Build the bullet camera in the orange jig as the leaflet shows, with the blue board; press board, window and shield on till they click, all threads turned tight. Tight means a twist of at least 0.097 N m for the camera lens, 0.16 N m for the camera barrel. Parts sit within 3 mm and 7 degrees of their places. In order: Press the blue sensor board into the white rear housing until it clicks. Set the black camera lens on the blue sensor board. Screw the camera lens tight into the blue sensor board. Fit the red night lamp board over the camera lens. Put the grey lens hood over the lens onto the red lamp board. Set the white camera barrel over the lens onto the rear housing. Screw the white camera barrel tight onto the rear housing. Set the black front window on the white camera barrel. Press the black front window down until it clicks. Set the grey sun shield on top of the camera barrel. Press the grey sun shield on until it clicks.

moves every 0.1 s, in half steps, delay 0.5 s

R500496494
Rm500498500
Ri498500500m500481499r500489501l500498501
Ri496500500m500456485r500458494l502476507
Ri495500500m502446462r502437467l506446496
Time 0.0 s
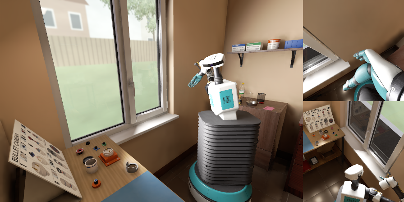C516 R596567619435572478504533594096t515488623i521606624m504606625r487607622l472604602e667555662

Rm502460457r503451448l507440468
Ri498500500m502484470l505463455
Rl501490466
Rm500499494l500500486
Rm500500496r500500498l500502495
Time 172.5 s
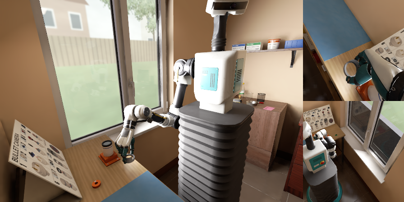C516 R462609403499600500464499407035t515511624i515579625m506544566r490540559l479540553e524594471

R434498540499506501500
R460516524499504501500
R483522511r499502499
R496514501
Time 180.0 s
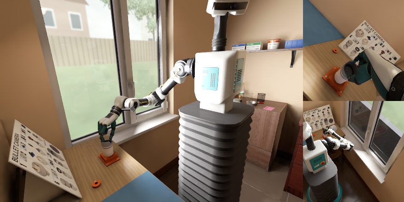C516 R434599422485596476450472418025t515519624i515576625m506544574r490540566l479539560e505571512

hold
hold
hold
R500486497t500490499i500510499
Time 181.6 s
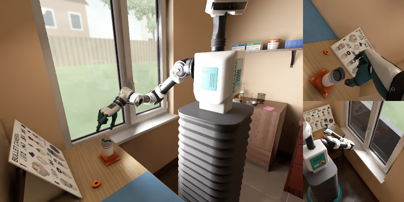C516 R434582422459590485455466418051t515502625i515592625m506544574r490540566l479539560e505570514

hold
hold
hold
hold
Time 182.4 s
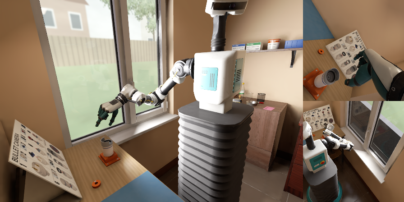C516 R434577422453587487456464418051t515502625i515592625m506544574r490540566l479539560e505571513

hold
hold
hold
hold
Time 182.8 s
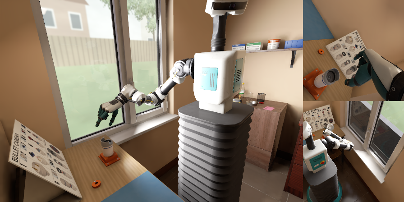C516 R434577422453587487456464418051t515502625i515592625m506544574r490540566l479539560e505571513

done
